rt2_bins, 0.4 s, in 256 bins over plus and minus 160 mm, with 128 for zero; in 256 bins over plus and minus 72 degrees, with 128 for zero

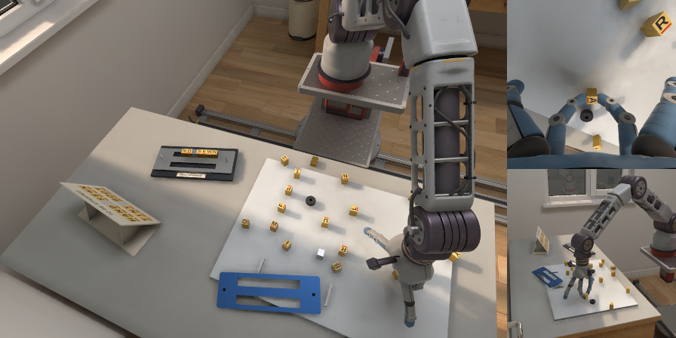R 901 267 41, 0 -1 -100, -82 -57 1, 126, tips 18 -98 131, 18 104 128, -18 15 149, -18 -15 149. Camera 1184 109 758, -50 -29 -82, -39 92 -8

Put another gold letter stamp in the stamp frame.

0 124 107 160 128 128 127 0 128 128 128 128 128 128 128 128 128 128 128 128
